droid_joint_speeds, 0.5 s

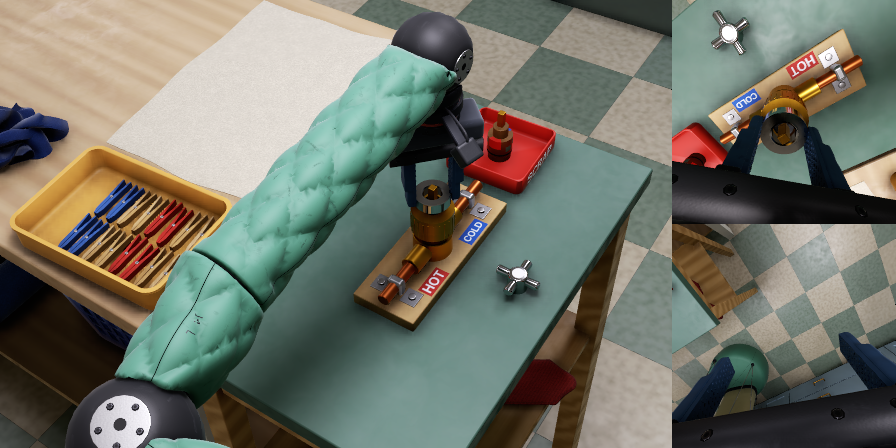R joints -14 123 23 94 122 -93 16, 674 -586 295, 0 0 -100, 0 -100 0, 110. L joints 98 24 -83 99 99 -99 -131, 736 -39 121, -1 0 -100, 46 89 0, 43. Torso joints 479. Base. Camera 125 490 943, 58 -36 -73, -60 -80 -8

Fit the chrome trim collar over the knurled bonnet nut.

[0.00, 0.00, 0.00, 0.00, 0.00, 0.00, 0.00, 0.00, -0.02, 0.01, -0.02, 0.01, -0.02, 0.03, 0.00, 0.69, 0.000, 0.000, 0.000, 0.000]
